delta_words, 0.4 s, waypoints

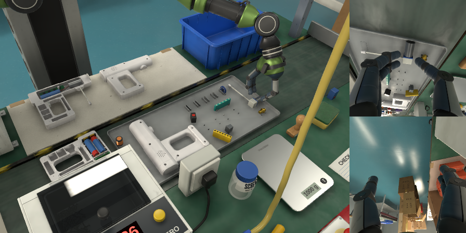R -793 475 695, -27 95 -14, 45 0 -89, 126, tips 0 -75 146, 12 74 147, -12 74 147. L 316 674 761, -13 99 -6, 64 4 -76, 30, tips 0 24 146, 12 -23 146, -12 -23 146. Base. Camera 1469, 3 72 69, 100 -4 0

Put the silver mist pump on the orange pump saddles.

R right 1 L left 10 up 13 near 10 tipnear 7 ccw 12 tipleft 16 close 1t500500500i500500500m500500500
